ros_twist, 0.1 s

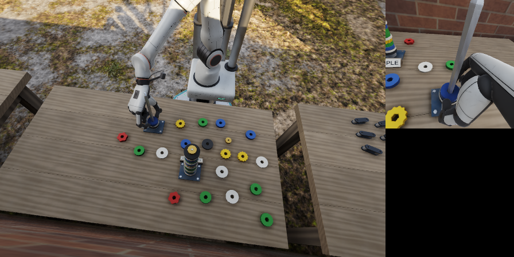R 458 -248 49, 20 38 -90, 89 -45 1, 28, tips 23 33 157, 23 100 159, 9 64 89, -14 60 79, -31 59 73. Base. Camera 922 -24 853, -49 -2 -87, -11 99 4

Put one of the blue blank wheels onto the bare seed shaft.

twist: {linear: {x: -0.005, y: -0.019, z: 0.005}, angular: {x: 0.00, y: 0.00, z: 0.00}}
gripper: {position: 0.013}
thumb: {thumb_x: -0.006, thumb_y: -0.038, thumb_z: 0.008}
index: {index_x: -0.004, index_y: 0.030, index_z: 0.009}
middle: {middle_x: 0.000, middle_y: 0.000, middle_z: 0.000}
ring: {ring_x: 0.000, ring_y: 0.000, ring_z: 0.000}
little: {little_x: 0.000, little_y: 0.000, little_z: 0.000}
cmd_vel: {linear: {x: 0.000, y: 0.000}, angular: {z: 0.00}}
